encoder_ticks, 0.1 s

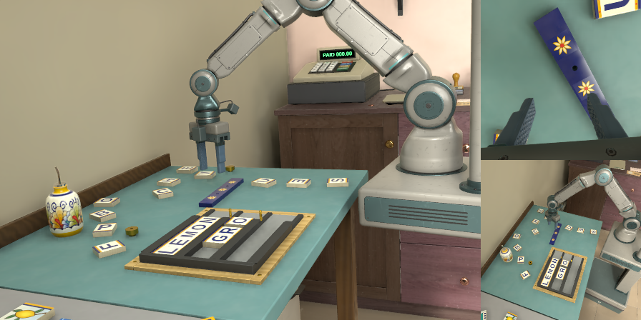R joints -8 38 16 93 -12 50 -48, 581 185 69, 0 1 -100, -97 23 0, 60. Torso joints 561. Base. Camera -225 1309 398, 52 -82 -22, -85 -52 -8
1954,2485,2230,3106,1906,2619,1507,60,561,0,0,2048

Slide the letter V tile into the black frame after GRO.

1966,2523,2159,3021,1955,2654,1666,60,561,0,0,2048
